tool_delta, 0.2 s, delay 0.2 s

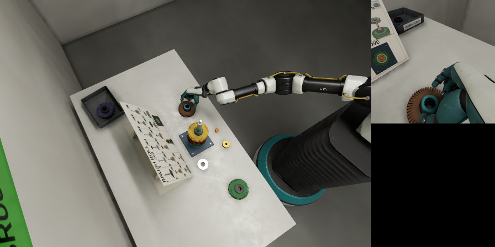R 36 1080 539, -30 87 -40, -79 1 61, 35, tips 15 12 124, 15 82 126, 6 43 74, -10 40 66, -22 39 60. Base. Camera 1145, 2 93 37, 100 -2 0

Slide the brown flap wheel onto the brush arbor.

R491500515500500500501t500500500i500500500m500500500r500500500l500500500 B500500500
